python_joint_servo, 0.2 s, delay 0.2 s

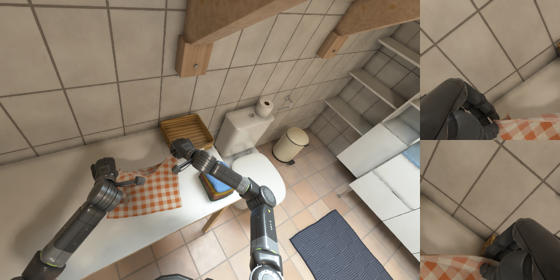R joints 70 44 -50 103 40 -73 43, 615 -210 213, 32 6 -94, 94 7 33, 0, tips 15 41 124, 21 54 126, 4 48 125, -13 47 122, -27 49 110. L joints 75 21 -54 98 29 -83 53, 615 46 225, 31 -11 -94, -94 8 -32, 0, tips 14 -42 123, 21 -55 126, 4 -51 124, -13 -49 122, -27 -50 109. Torso joints 249. Base. Camera 167 70 994, 45 -47 -76, -48 -84 23
right.servo_j([1.229, 0.773, -0.865, 1.805, 0.700, -1.268, 0.756])
right.gripper.move(0.000)
right.move_thumb(0.015, 0.041, 0.124)
right.move_index(0.021, 0.054, 0.126)
right.move_middle(0.004, 0.048, 0.125)
right.move_ring(-0.013, 0.047, 0.122)
right.move_little(-0.027, 0.049, 0.110)
left.servo_j([1.306, 0.370, -0.946, 1.705, 0.503, -1.452, 0.919])
left.gripper.move(0.000)
left.move_thumb(0.014, -0.042, 0.123)
left.move_index(0.021, -0.055, 0.126)
left.move_middle(0.004, -0.051, 0.124)
left.move_ring(-0.013, -0.049, 0.122)
left.move_little(-0.027, -0.050, 0.109)
torso.move(0.249)
base.move(0.000, 0.000, 0.000)

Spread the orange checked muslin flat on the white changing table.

right.servo_j([1.242, 0.781, -0.886, 1.801, 0.705, -1.258, 0.766])
right.move_thumb(0.016, 0.053, 0.119)
right.move_index(0.020, 0.045, 0.123)
right.move_middle(0.004, 0.045, 0.124)
right.move_ring(-0.013, 0.048, 0.122)
left.servo_j([1.301, 0.374, -0.945, 1.707, 0.502, -1.439, 0.917])
left.move_thumb(0.015, -0.046, 0.122)
left.move_index(0.021, -0.051, 0.124)
